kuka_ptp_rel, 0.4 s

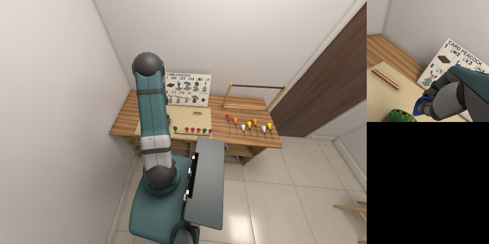R joints 71 41 115 -16 15, 261 -521 983, 17 -2 -99, 12 -99 4, 0, tips 15 40 124, 21 52 126, 5 52 125. Torso joints 776. Base. Head -78 54. Camera -45 101 1718, 12 -57 -81, -98 -21 0

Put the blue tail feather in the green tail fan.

PTP_REL {A1 0.11, A2 0.74, A3 0.10, A4 -1.34, A5 0.57}
